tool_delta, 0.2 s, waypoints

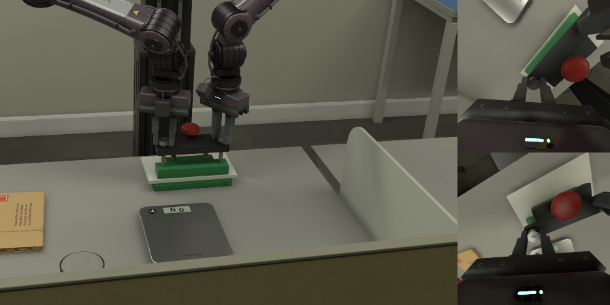R -98 791 1583, 0 100 0, 100 0 -9, 24. L 38 792 1619, 0 100 0, -76 0 65, 24. Base. Camera 917, 3 46 89, 100 -7 0

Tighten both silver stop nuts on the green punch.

R500500501500500500515 L501501501500500499515 B500500500
